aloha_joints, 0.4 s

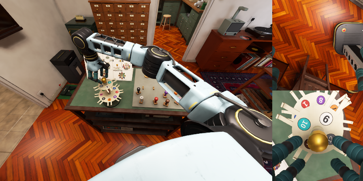R joints 88 3 -78 54 81 -99 -81, 562 -12 234, -1 0 -100, -65 76 0, 39, tips 19 -28 131, 19 28 131, -19 27 131, -19 -27 131. L joints 37 130 -21 113 -53 97 -85, 292 451 398, 0 0 -100, 0 -100 0, 112, tips 19 66 131, 19 -66 131, -19 -66 131, -19 66 131. Torso joints 747. Base. Head -26 52. Camera 120 -30 620, 55 -27 -79, -44 -90 0
[0.650, 2.266, -0.362, 1.972, -0.917, 1.697, -1.482, 1.00, 0.019, 0.066, 0.131, 0.019, -0.066, 0.131, -0.019, -0.066, 0.131, -0.019, 0.066, 0.131, 1.538, 0.060, -1.353, 0.945, 1.419, -1.730, -1.407, 0.35, 0.019, -0.028, 0.131, 0.019, 0.028, 0.131, -0.019, 0.027, 0.131, -0.019, -0.027, 0.131, 0.747, 0.000, 0.000, 0.000, -0.451, 0.916]

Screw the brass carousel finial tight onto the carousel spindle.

[0.653, 2.265, -0.370, 1.978, -0.921, 1.690, -1.481, 1.00, 0.019, 0.066, 0.131, 0.019, -0.066, 0.131, -0.019, -0.066, 0.131, -0.019, 0.066, 0.131, 1.537, 0.093, -1.379, 1.053, 1.446, -1.721, -2.260, 0.36, 0.019, -0.028, 0.131, 0.019, 0.028, 0.131, -0.019, 0.027, 0.131, -0.019, -0.026, 0.131, 0.750, 0.000, 0.000, 0.000, -0.450, 0.915]
